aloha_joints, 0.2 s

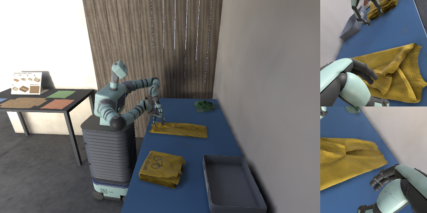R joints 82 75 -60 132 87 -84 86, 482 -157 130, 1 0 -100, 94 33 0, 42, tips 13 12 104, 18 67 105, 3 67 105. L joints 88 63 -67 131 89 -76 67, 437 68 108, -3 4 -100, -69 72 5, 42, tips 12 -12 105, 18 -66 106, 3 -67 106. Torso joints 166. Base. Camera 717 -1361 848, -16 89 -42, 99 17 -2
[1.533, 1.105, -1.165, 2.288, 1.546, -1.326, 1.174, 0.52, 0.012, -0.012, 0.105, 0.018, -0.066, 0.106, 0.003, -0.067, 0.106, 1.437, 1.314, -1.044, 2.299, 1.514, -1.466, 1.497, 0.52, 0.013, 0.012, 0.104, 0.018, 0.067, 0.105, 0.003, 0.067, 0.105, 0.166, 0.000, 0.000, 0.000]

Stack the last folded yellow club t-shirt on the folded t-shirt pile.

[1.530, 1.088, -1.198, 2.331, 1.445, -1.399, 1.410, 0.53, 0.012, -0.012, 0.105, 0.018, -0.066, 0.105, 0.003, -0.067, 0.106, 1.440, 1.257, -1.083, 2.351, 1.453, -1.537, 1.652, 0.52, 0.013, 0.012, 0.104, 0.018, 0.066, 0.105, 0.003, 0.067, 0.105, 0.166, 0.000, 0.000, 0.000]
